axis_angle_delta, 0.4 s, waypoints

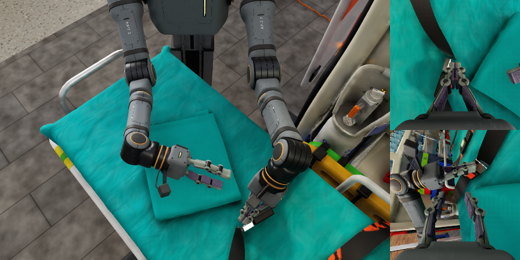R 674 109 1215, 21 94 -27, 16 -31 -94, 46. L 755 180 1158, 39 -34 -86, -64 -76 1, 0. Camera 941 65 1937, -49 -3 -87, -4 100 -1

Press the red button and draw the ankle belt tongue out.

right position: 0.0 -0.1 0.0; rotation: 0.13 0.70 0.71 0.3
left position: 0.4 2.0 2.1; rotation: 0.38 -0.74 0.55 0.3; gripper: 5.6
